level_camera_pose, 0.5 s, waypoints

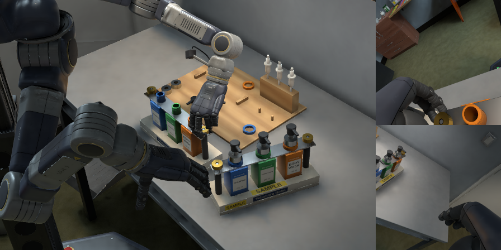R -89 777 762, 0 100 0, 92 0 38, 96, tips 15 -12 123, 21 106 124, 4 106 125, -13 107 122, -28 104 102. L -29 1018 1239, 1 100 -1, 55 0 83, 21, tips 17 -29 124, 24 -66 126, 5 -62 125, -9 -40 59, -21 -40 53. Base. Camera 1160, -5 63 78, 100 7 0
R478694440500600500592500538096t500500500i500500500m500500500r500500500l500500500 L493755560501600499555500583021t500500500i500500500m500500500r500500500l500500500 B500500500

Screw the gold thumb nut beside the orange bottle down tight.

R477694441500600500592500538096 L492754560500600499566500575034t498506500i500495500m501491500r500501504l500501505
